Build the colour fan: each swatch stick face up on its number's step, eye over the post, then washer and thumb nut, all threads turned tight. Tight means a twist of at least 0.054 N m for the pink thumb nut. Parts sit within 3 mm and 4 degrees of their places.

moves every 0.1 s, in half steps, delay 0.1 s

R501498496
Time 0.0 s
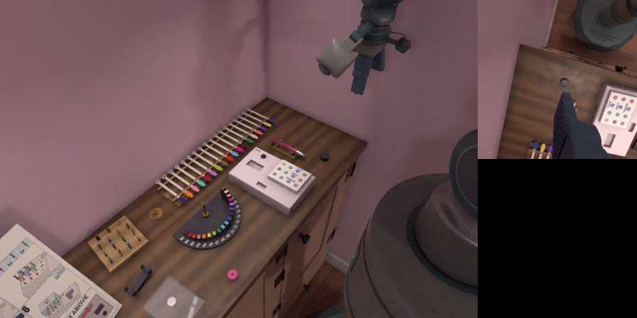C547 R572628427500600499433499425090e579491365

R499496496
hold
R499496498e501506496
Re502512491
Re501514487
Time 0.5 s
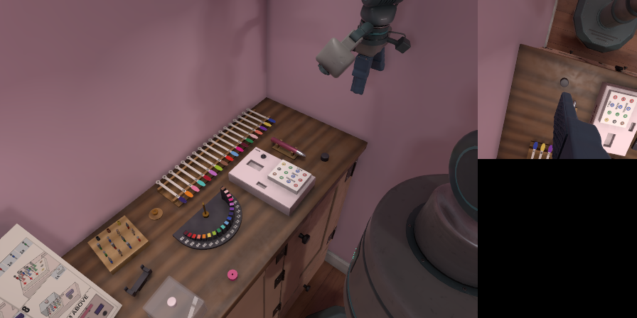C547 R572628427500600499433499425090e579492365

Re501514487
R501496496e500518485
Re501520481
Re501524479
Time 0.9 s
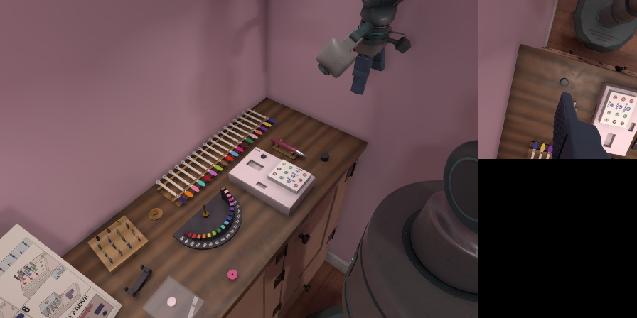C547 R572628427500600499433499425090e579495362

Re501526479
R499496498e502528477
Re502530477
Re502532477
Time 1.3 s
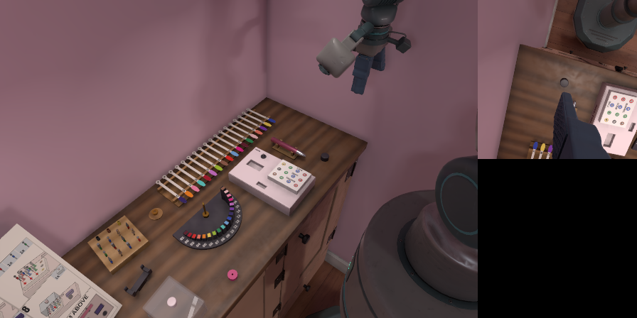C547 R572628427500600499433500425090e580500357

Re502534477
Re502536477
Re502536477
Re503536479
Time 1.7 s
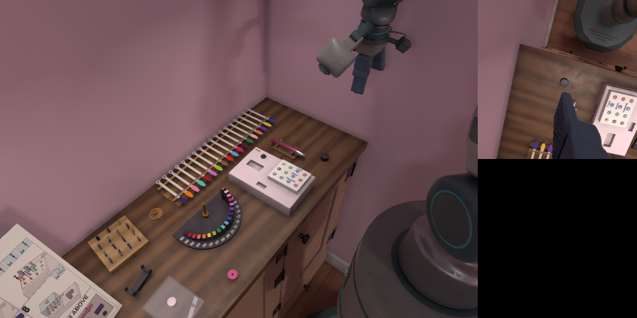C547 R572628427500600499433500425090e581506351

Re503536479
Re501538481
Re501538481
R501498496e501538481
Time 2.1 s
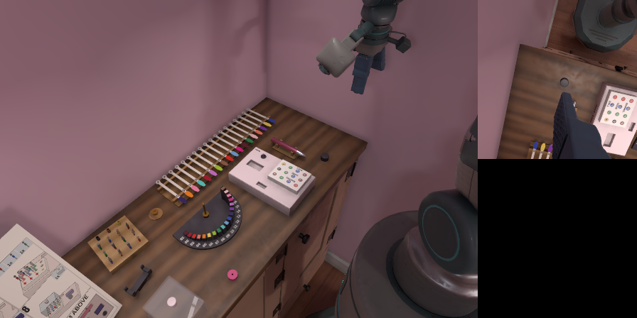C547 R572628427500600499433499425090e581514347

Re502538483
Re502538483
Re501536487
Re501532489
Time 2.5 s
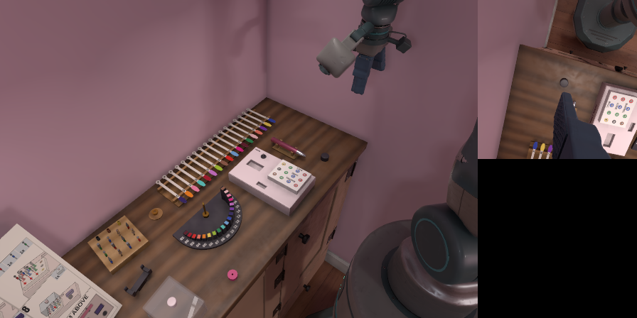C547 R572628427500600499433500425090e582522342

R499498496e500528492
Re500524494
Re501520496
Re499516498
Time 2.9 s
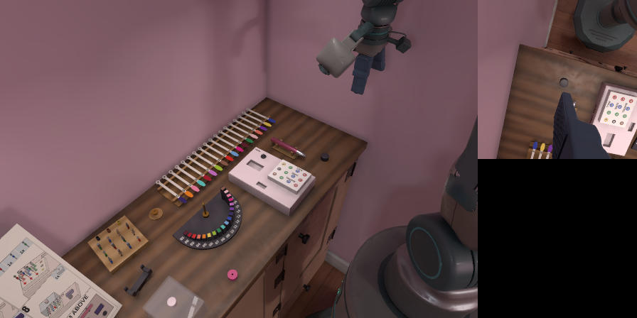C547 R572628427500600499433499425090e582528340

hold
Re500508500
hold
hold
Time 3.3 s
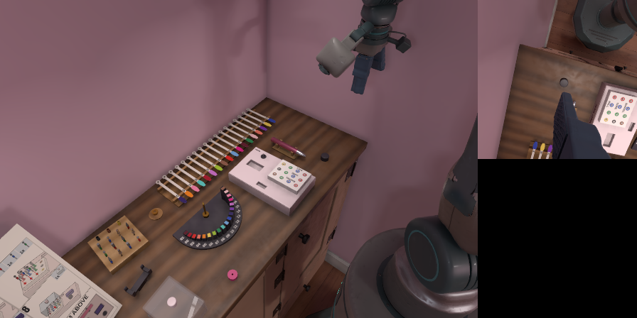C547 R572628427500600499433499425090e582530339

hold
hold
R491500496500500500460
R477500498501500502460
R453498502499500502460
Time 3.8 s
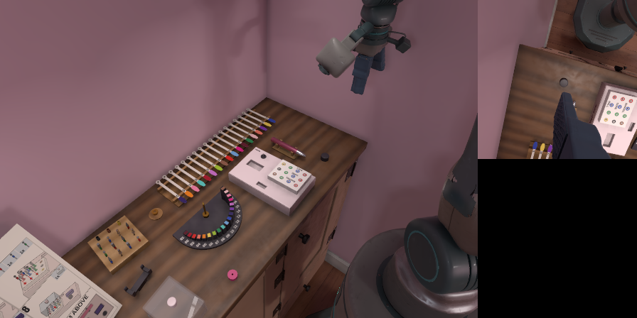C547 R571628427500600499433499425090e582530339

R431498506497498503500
R406506510495498503460
R386514515493498506460
R373532521494498508500
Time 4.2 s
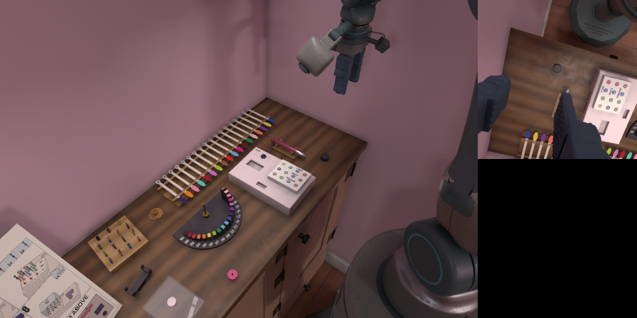C547 R558629429499600497434497425050e578532343

R366548525494498510500
R365566529494498510500
R366578533494500508500
R369586538494500508500
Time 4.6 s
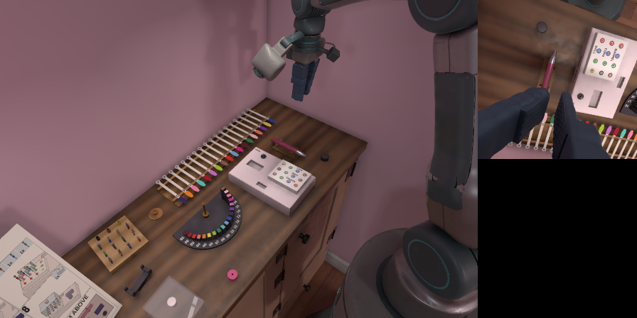C547 R531638434494599492435490425010e567538357

R370586542494498510500
R375586545494498510500
R382586545494498510500
R400586543496500509500
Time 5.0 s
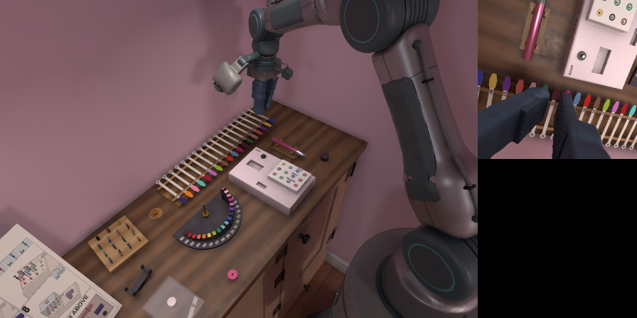C547 R504656443491599486436483425010e552554375

R422584535498500509500
R448574524
R467562515501500504500
R484542508
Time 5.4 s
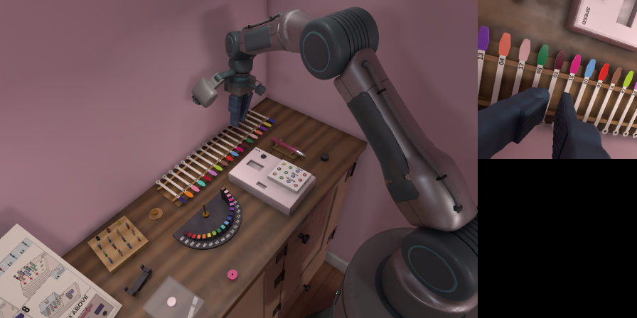C547 R487674451487598482437478425010e541573386

R497526503
hold
R501500498
hold
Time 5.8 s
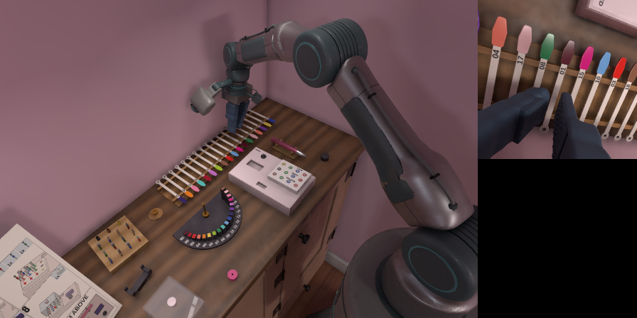C547 R485681452486597483438478425010e539577389

hold
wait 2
R501494496
hold
R501496496
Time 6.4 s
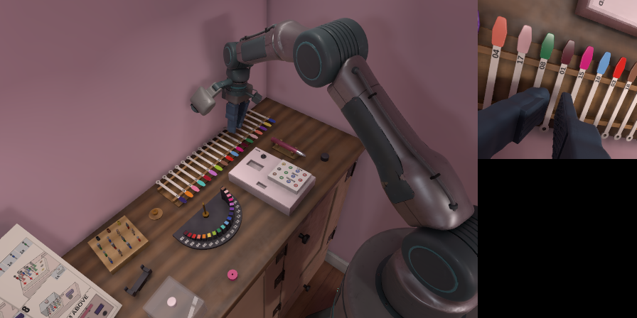C547 R485680452486597483438478425010e539577389

R501498496
hold
R500498494
R500504485
R502512475
R500518467
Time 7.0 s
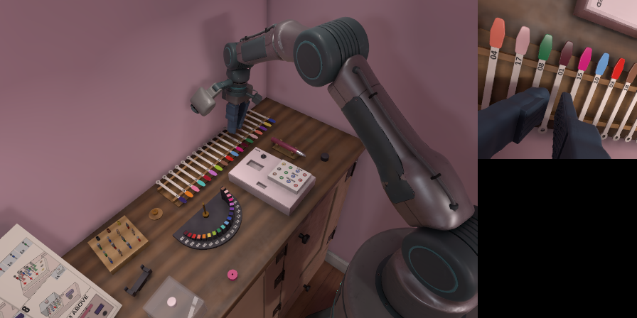C547 R485681450486597483438478425010e539576388

R500518467
R500518467
R501516471
R501516479
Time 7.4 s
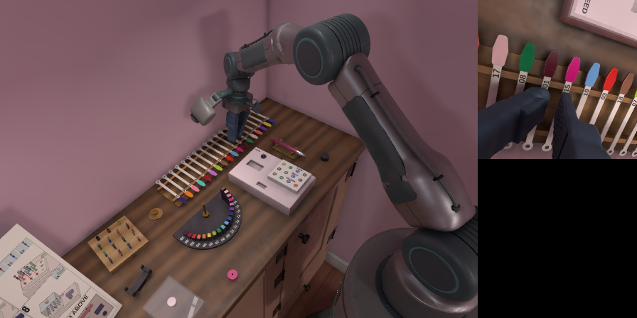C547 R485685445486598483438478425010e539574386

R502514491
hold
R499502498
R498500492
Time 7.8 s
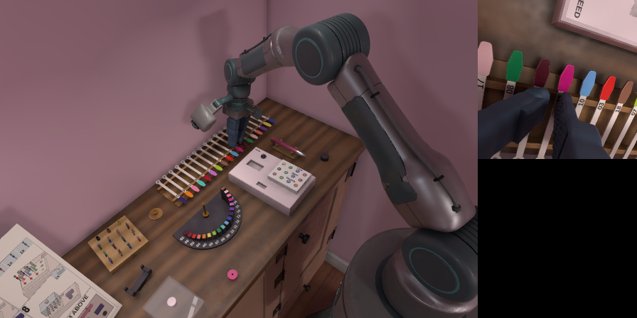C547 R485688442486597483438478425010e538574385

R494500485
R491500482
R491500482500498500500
hold
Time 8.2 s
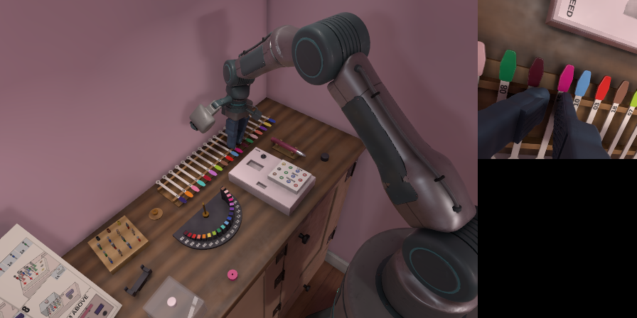C547 R484688441486598483438478425010e538573385

R498498492
R501492496
R498484501
R478476520
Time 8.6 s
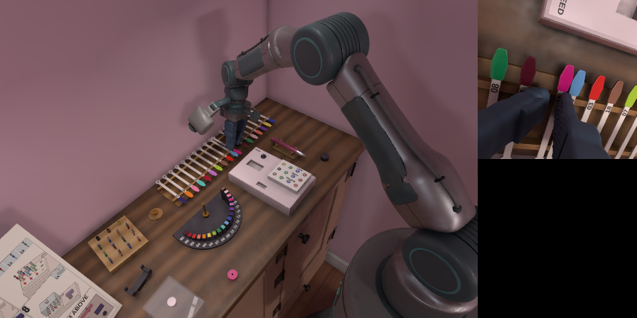C547 R483688439486597483438478425010e537572384

R462474537
R468484527
hold
R499496498
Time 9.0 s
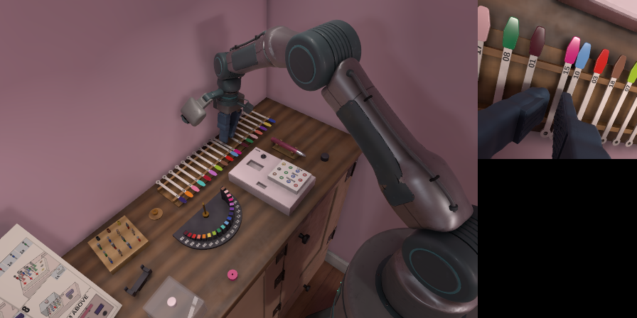C547 R477684445486597482438478425010e535577386

hold
hold
hold
hold
R515500500
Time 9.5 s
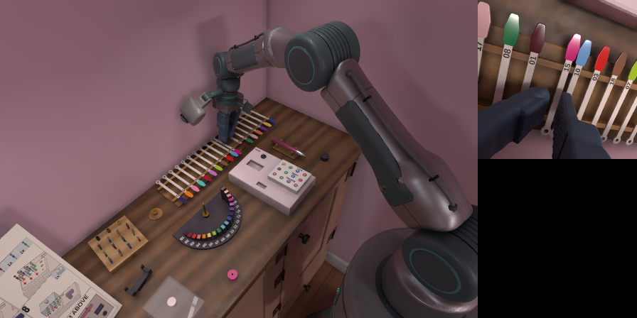C547 R477684445486597483438478425010e535577386

R530504505
R539506506
R538506504
R536506505
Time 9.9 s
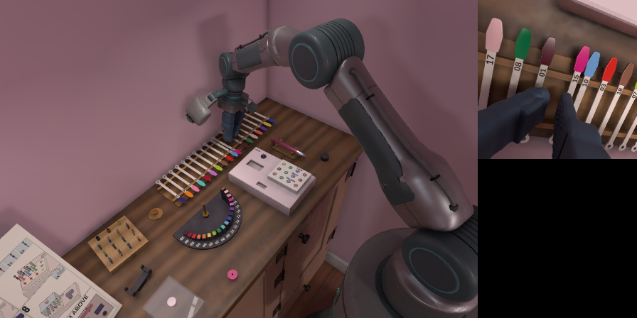C547 R482685446486597483438478425010e537576387

R535506505
R523510502
R510512497
hold
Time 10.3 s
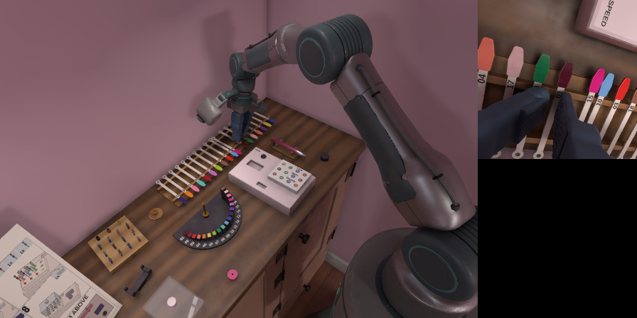C547 R489687448486597483438477425010e540575388

R499500496
R498500492
R495500487
R494500483
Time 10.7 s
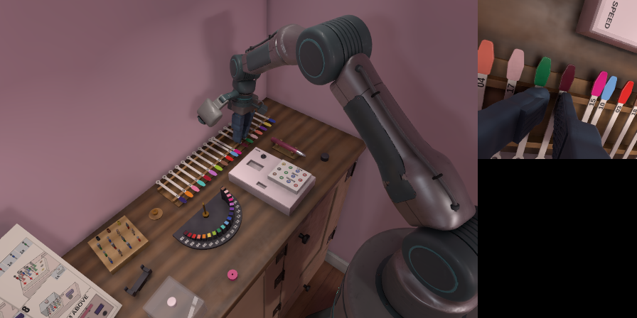C547 R489688447486597483438478425010e540575388

R494500483
R496500486
R498498492
R501492496
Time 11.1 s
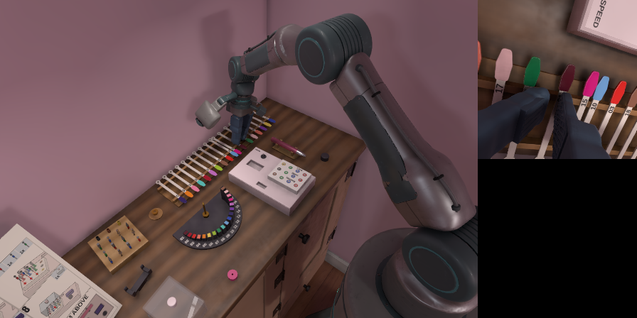C547 R488688445486597483438478425010e540574387

R496484501
R478476518
R462474535
R470484527
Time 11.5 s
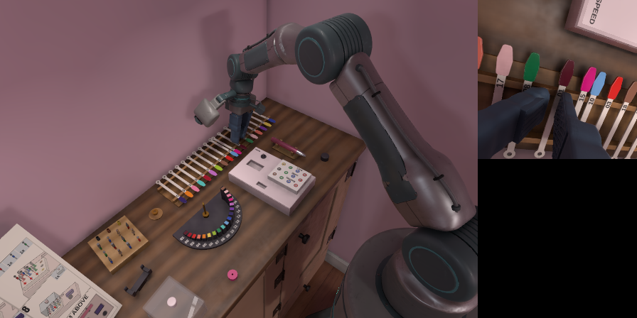C547 R486685447486597483438478425010e539575387

hold
R501496498
hold
hold
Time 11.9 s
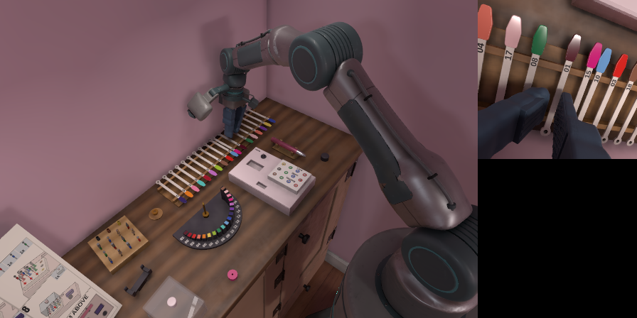C547 R482684450486597482438478425010e537579389

hold
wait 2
R491504488500502500500
R485514481
R487520483
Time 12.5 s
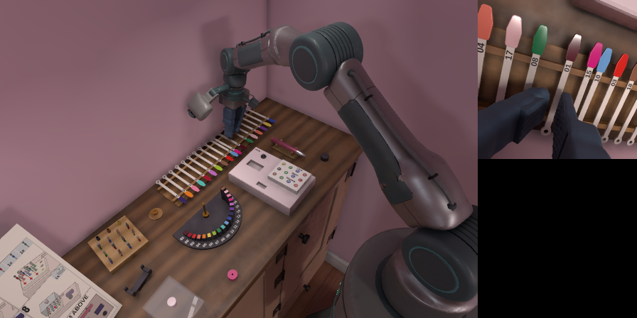C547 R482684450486597483438478425010e537579389

R496518491
R499518496
R499518498
R501516498
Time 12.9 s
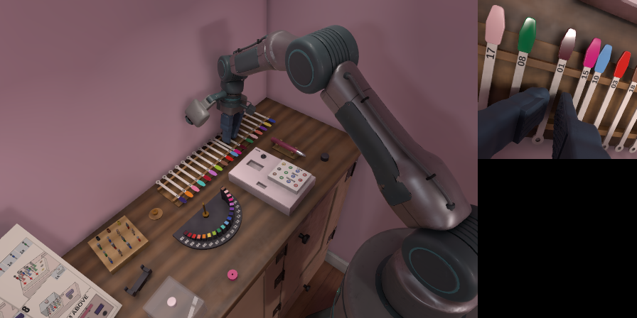C547 R480689448486597483438478425010e536581389

R501514498
hold
hold
hold
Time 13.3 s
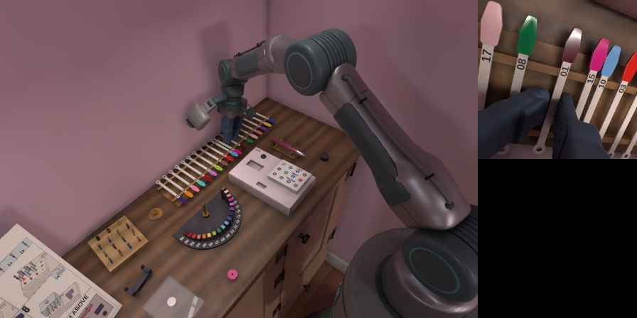C547 R480691448486597482438477425010e535582389

R499502496501500502497
hold
hold
R499502498500500500497
hold
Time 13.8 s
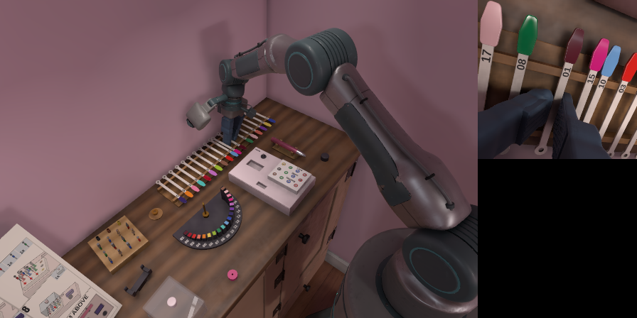C547 R480691448485597482438477425007e535582389

hold
hold
R499502496502500499500
hold
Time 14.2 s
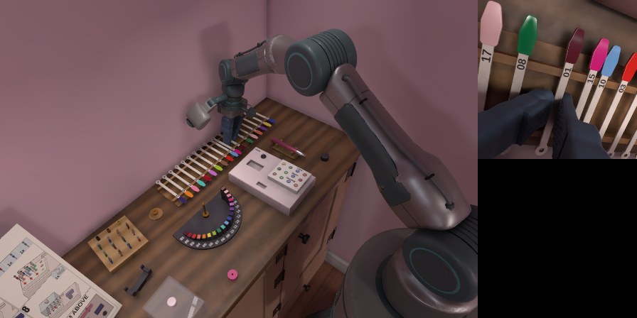C547 R480691448485597482438477425006e535582390

hold
R499490496
R501472496
R499440490500504500500
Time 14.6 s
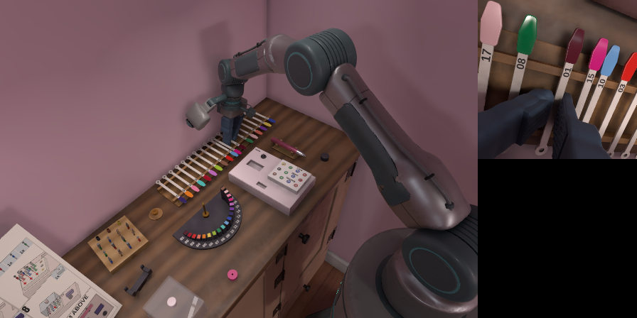C547 R480691448486597482438477425006e535582389

R500414477502512499500
R497398457501522498500
R493400436501532498500
R487418412503544495500
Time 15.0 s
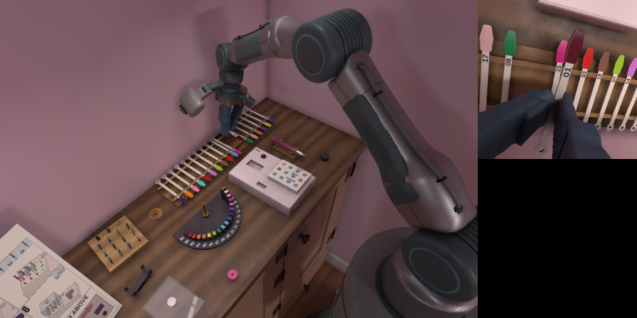C547 R479674442485598485429479433006e538571383

R485440394503556495500
R479466379503564497500
R475484374502568499500
R470496369502570501500
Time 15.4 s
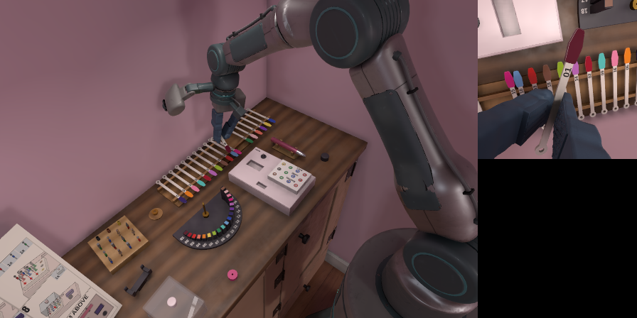C547 R476663420483598495408482466006e541552365

R467498372503572503500
R461498374502572506500
R457496377500570506500
R456496381500568508500
